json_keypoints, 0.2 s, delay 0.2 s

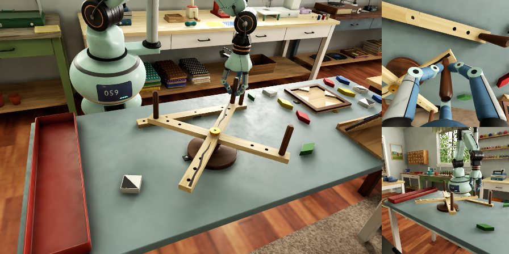R 359 397 919, 0 0 -100, 29 96 0, 12, tips 0 -13 146, 12 7 146, -13 8 146. Base. Camera 1099 -121 1371, -74 35 -58, 39 92 6
{"arm": {"points": [358.1, 397.2, 1038.9, 353.8, 381.5, 918.9, 363.2, 412.1, 918.8], "thumb": [0.0, -12.7, 145.6], "index": [12.0, 7.2, 145.7], "middle": [-13.1, 8.2, 145.8]}, "base": [0.0, 0.0, 0.000]}

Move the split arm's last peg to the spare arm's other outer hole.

{"arm": {"points": [352.1, 388.5, 1075.3, 346.9, 370.6, 955.3, 358.2, 405.7, 955.3], "thumb": [0.0, 10.3, 130.8], "index": [-17.1, -9.7, 122.6], "middle": [16.3, -9.9, 121.4]}, "base": [-0.1, 0.0, 0.000]}
